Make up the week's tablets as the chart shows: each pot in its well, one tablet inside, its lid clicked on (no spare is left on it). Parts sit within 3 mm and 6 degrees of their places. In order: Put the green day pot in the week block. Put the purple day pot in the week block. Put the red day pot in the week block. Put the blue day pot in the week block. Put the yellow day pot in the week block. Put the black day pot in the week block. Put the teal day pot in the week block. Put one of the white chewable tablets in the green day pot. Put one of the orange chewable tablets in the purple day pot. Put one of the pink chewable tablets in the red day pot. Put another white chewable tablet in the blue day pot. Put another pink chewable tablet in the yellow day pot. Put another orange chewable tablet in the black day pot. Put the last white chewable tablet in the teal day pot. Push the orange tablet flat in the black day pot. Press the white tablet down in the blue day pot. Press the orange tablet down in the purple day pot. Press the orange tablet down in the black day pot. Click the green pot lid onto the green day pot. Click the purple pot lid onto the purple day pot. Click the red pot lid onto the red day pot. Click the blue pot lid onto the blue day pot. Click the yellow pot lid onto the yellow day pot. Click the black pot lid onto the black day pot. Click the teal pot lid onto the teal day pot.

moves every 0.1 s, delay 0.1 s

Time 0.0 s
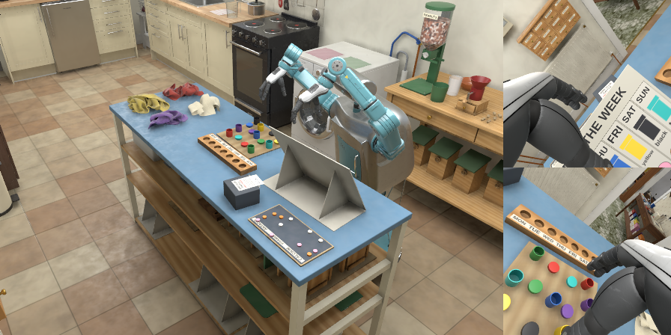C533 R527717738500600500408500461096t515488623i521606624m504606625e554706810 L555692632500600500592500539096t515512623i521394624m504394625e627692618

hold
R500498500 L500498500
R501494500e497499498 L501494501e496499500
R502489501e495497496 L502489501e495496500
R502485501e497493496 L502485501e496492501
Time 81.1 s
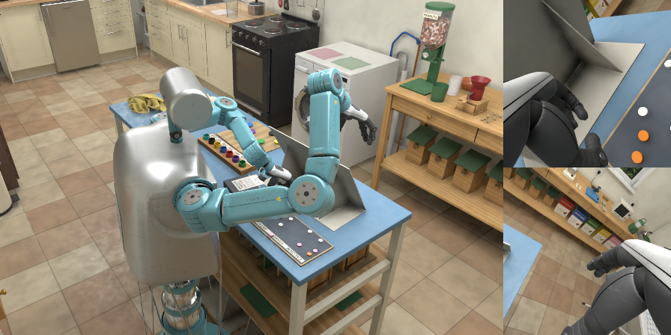C533 R571653513500600500593500536096t515488623i521606624m504606625e538656454 L531754584499600500406500467012t517472606i518434608m506457574e475692640

L520537477500503499500e516522476
L513529485500502500500
L507520492
L503510498499501499500
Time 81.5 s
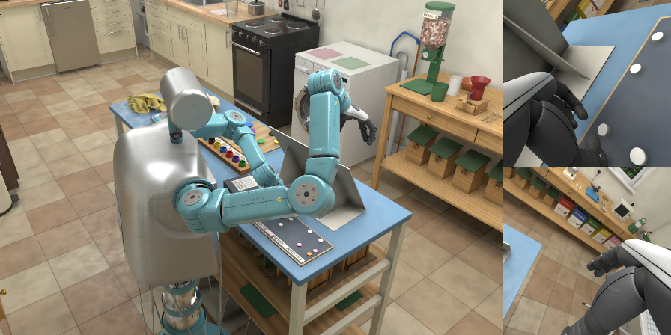C533 R571654513500600500593500536096t515488623i521606624m504606625e538656454 L539769574499600501404499471012t517472606i518434608m506457574e483701630

hold
hold
hold
hold
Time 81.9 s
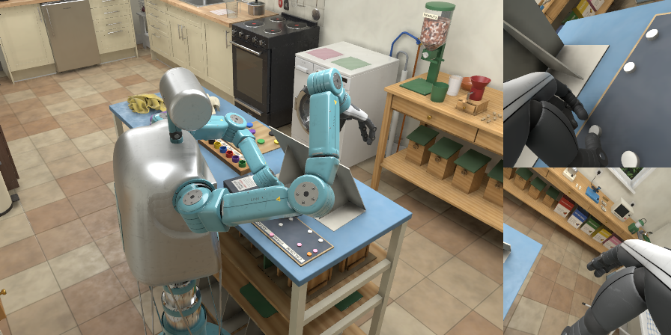C533 R571654513500600500593500536096t515488623i521606624m504606625e538656454 L540771573500600500404500472012t517472606i518434608m506457574e483703629

L500502500
L500505500
L500506500
L500506500
L500506500
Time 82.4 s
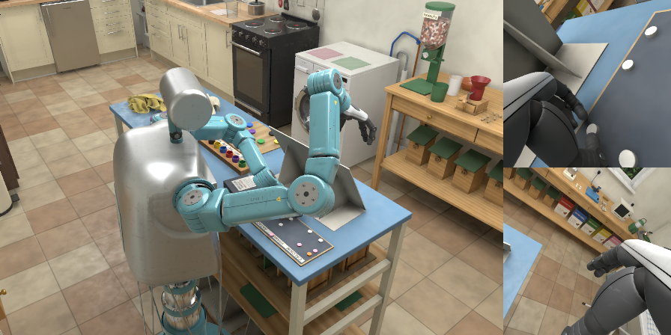C533 R571654513500600500593500536096t515488623i521606624m504606625e538656454 L540773573500600500404500472012t517472606i518434608m506457574e482704629

L500506500
L500506500
L500500500
hold
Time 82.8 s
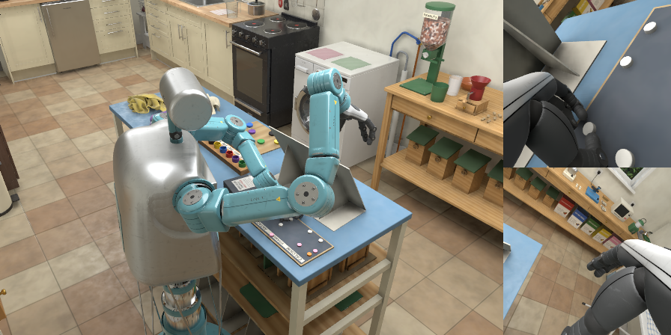C533 R570653513500600500593500536096t515488623i521606624m504606625e538656454 L540775573501600500404501472012t517473606i518435607m506457574e482705629

L500500500
hold
hold
Li499499501
hold
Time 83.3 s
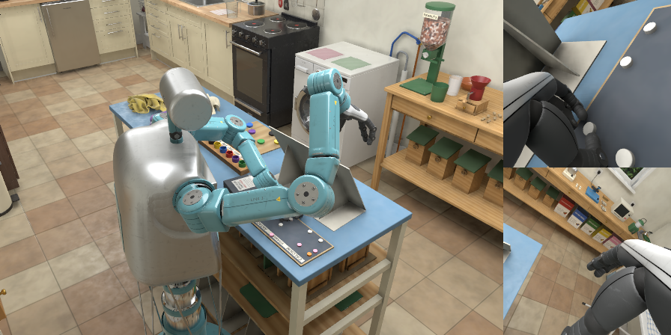C533 R571654513500600500593500536096t515488623i521606624m504606625e538656454 L540774573500600500404500472012t517473606i517434607m506457574e482705629

L499500499
Lt500499500i500501500
Lt500495500i500505500
L500500500i501505500
Li500505500
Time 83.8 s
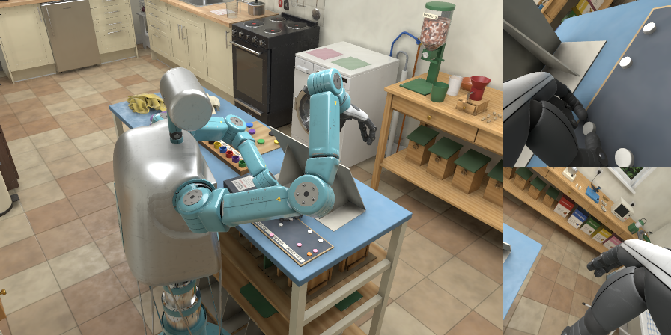C533 R571654513500600500593500536096t515488623i521606624m504606625e538656454 L540774573500600500404500472010t517471606i517435608m506457574e482705629

L500499500i500505500
Lt500499500i500505500
Li500503500
L500500500t500500499i500501498m500500499
